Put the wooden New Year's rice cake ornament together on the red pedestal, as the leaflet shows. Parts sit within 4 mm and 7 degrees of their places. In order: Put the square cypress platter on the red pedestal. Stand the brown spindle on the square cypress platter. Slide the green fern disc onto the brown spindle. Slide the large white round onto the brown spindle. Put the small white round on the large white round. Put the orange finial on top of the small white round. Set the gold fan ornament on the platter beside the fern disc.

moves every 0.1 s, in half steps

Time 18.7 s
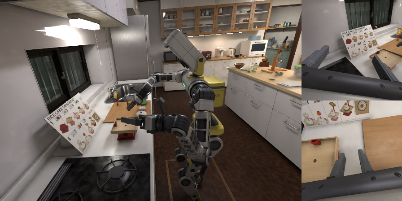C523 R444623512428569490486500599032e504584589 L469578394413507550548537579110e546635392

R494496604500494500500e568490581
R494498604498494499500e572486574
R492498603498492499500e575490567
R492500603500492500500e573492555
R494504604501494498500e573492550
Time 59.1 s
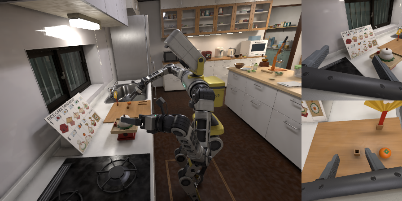C523 R439630584430569483476500597065e541572618 L469578394413507549548537579110e546635392

R488534605502504501500
R488534599500504500500
R489528583500504500500
R492522566
R496516544
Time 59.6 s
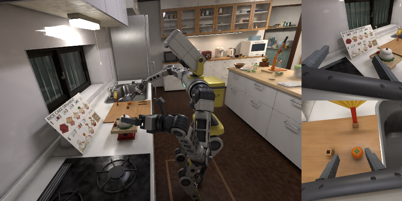C523 R436638606429569485479500598065e543576618 L469578394413507549548537579110e546635392

R497510525
R497504510
hold
hold
R487516498
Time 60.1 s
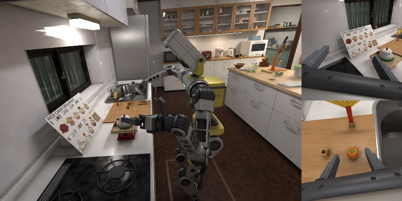C523 R435639608429569485479500598065e542576618 L469578394413507549548537579110e546635392

R475532494500502500500
R472544495
R476544495
R485536497
R494526498
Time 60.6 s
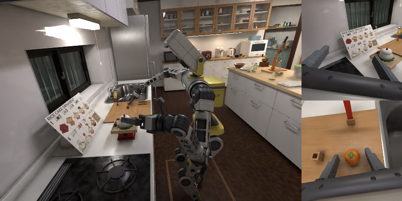C523 R429649607429569485480500598065e534580615 L469578394413507549548537579110e546635392

R497516500
R497510500
hold
hold
R500500500502500501460
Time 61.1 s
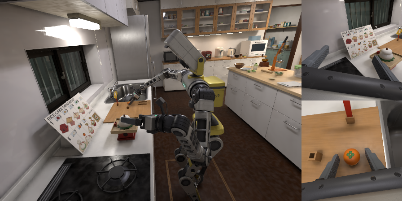C523 R429651607429569485480500598064e533582614 L469578394413507549548537579110e546635392

R500500500502500501460
R500500500500500500460
R502500501498500499490
R502500501500500500490
R500500500500500500490
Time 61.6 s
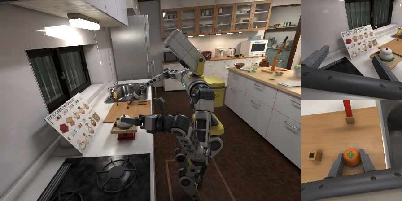C523 R429651607429569485479500598039e533582614 L469578394413507549548537579110e546635392

hold
hold
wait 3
R501472496
R502444487e511464508
R504428464
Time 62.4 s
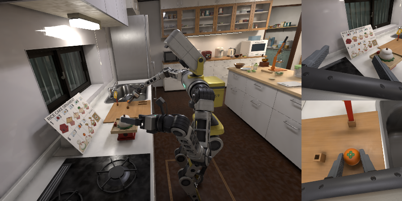C523 R429646606429569485480500598039e534578615 L469578394413507549548537579110e546635392

R504426439
R505424427e512470504
R507424426
R506426423
R505430417
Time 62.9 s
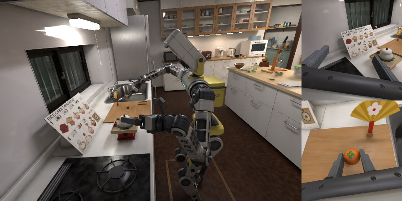C523 R431625587429569486480500598039e537570616 L469578394413507549548537579110e546635392

R506436413
R505442410
R506450406e470470481
R507458404e466464475
R508464400
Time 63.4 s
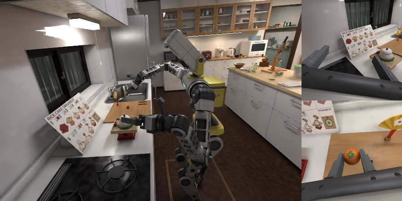C523 R433611563429569485480500598039e531562612 L469578394413507549548537579110e546635392

R508474397
R507482394
R507488394
R507494394e443476446
R510500394e443476439
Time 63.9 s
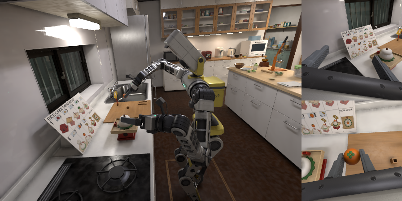C523 R435606535429569486480500598039e517556600 L469578394413507549548537579110e546635392

R510504394e443482432
R508506393e444488427
R507504394e447490423
R507504394e452492416
R507506394e457496412
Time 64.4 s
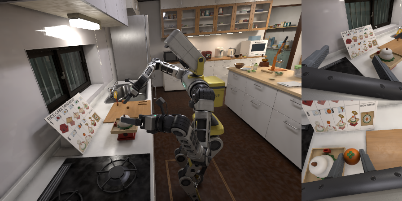C523 R438607509429569486480500598039e503552580 L469578394413507549548537579110e546635392

R510504394e463498412
R509504398e468500411
R508504403e476502414
R506504420
R505502442
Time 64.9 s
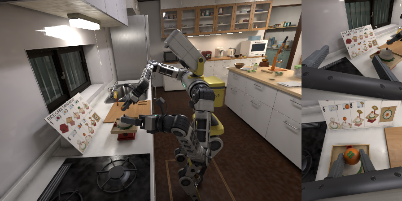C523 R441609480429569486480500598039e495552557 L469578393413507549548537579110e546635392

R503500465
R502500480
hold
R500500497
hold
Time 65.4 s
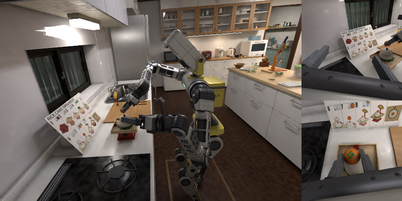C523 R441608475429569485480500598039e495553552 L469578394413507549548537579110e546635392

hold
R502516501
R502530501
R502534501
R500528500
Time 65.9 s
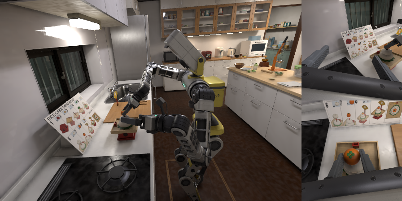C523 R441614475429569485479500598039e494556551 L469578394413507549548537579110e546635392

R500520500
R500512500
hold
hold
hold
R500500500500500500519
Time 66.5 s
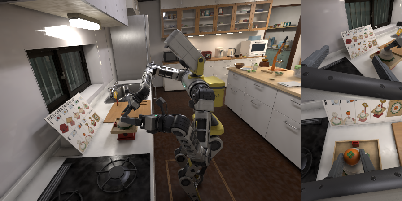C523 R441616475429569485479500598039e493557551 L469578394413507549548537579110e546635392

hold
hold
hold
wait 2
R519480504
R539462511
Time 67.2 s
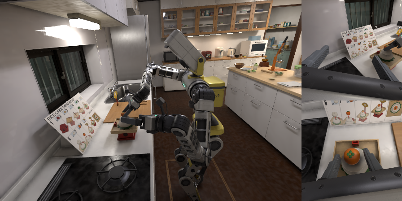C523 R443615475429569485479500598058e494556552 L469578394413507549548537579110e546635392

R549450528500500497500e518456533
R545456547501502496497
R519476576501504496500
R495502600500504493497
R481514609501504491500
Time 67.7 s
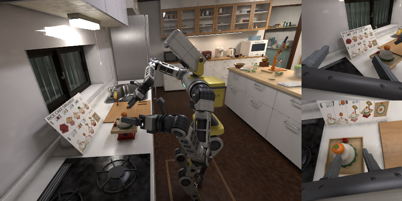C523 R450606488431571486481500598052e499550568 L469578393413507549548537579110e546635392

R479518611501506491500e531512587
R479516608500506493500e538508581
R479516608500506493496e541512576
R479518608503506492500e542516572
R479518608503504492500e544518566
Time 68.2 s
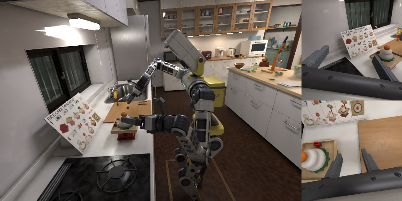C523 R444611520436576491486501599048e508554589 L469578394413507549548537579110e546635392

R479518608500504493500e546520563
R479518608500506493496e545520554
R481522609500506493500e542518545
R479522608500506493500e540522541
R480522606502506494500e536524536
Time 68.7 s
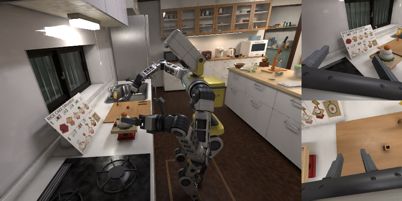C523 R438617549441581494491501600044e520559604 L469578394413507549548537579110e546635392

R480526606503506492497e529518525
R480528606501506491500
R478528605500504493500
R480530606500504493500
R481532605502506494500
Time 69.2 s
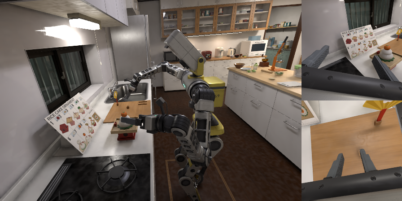C523 R432624578447585497495501600041e526565609 L469578394413507549548537579110e546635392

R481534602502506494500
R482536598502506494500
R483532582502504494500
R487524562501502496500e487508493
R494516540500502497500
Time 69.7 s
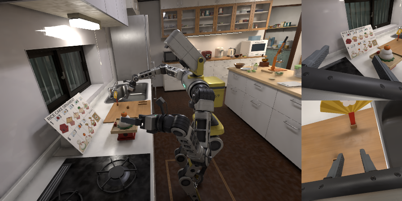C523 R427633601452587500499500600041e524570609 L469578394413507549548537579110e546635392

R496510522501502498500
R497504510
hold
hold
hold
B504500500
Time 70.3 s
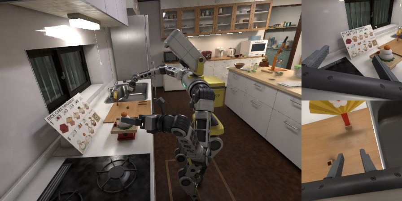C523 R427634604452588500500500600041e523570609 L469578394413507549548537579110e546635392

B516500500
B529500500
B534500500
B525500500
hold
